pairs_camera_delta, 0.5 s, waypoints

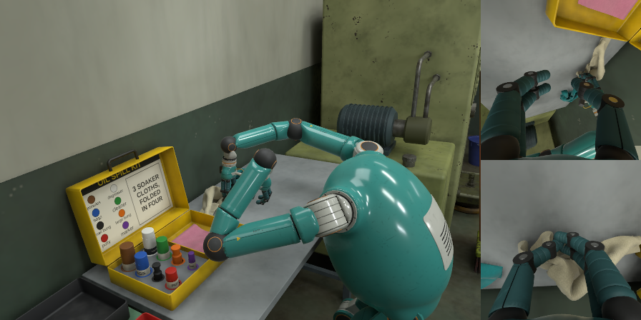R -47 157 1639, 0 94 35, -49 30 -82, 0, tips 0 -4 144, 12 -2 144, -12 4 147. L 48 132 1373, -13 57 81, -91 -39 13, 32, tips 0 25 146, 12 -24 146, -12 -24 146. Base. Camera 1643, -6 -93 -37

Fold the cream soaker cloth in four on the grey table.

R: position x=+20 y=-23 z=-16 rotation rx=+1.9 ry=-1.3 rz=+3.1 thumb thumb_x=+0 thumb_y=+27 thumb_z=-20 index index_x=+0 index_y=-18 index_z=-11 middle middle_x=+0 middle_y=-27 middle_z=-16 | L: position x=+0 y=+0 z=+0 grip=-1 thumb thumb_x=+0 thumb_y=-1 thumb_z=+0 index index_x=+0 index_y=+0 index_z=+0 middle middle_x=+0 middle_y=+1 middle_z=+0
